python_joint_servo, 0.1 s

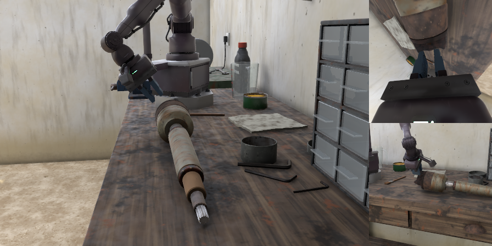R joints 63 62 -37 83 61 84 -61, 114 -417 996, 48 36 -80, -71 -37 -60, 18. Camera 626 -1290 1169, -42 87 -25, 90 43 -2
arm.servo_j([1.100, 1.080, -0.651, 1.445, 1.061, 1.466, -1.058])
arm.gripper.move(0.018)

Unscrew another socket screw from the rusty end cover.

arm.servo_j([1.044, 1.128, -0.715, 1.448, 1.128, 1.488, -1.078])
arm.gripper.move(0.017)
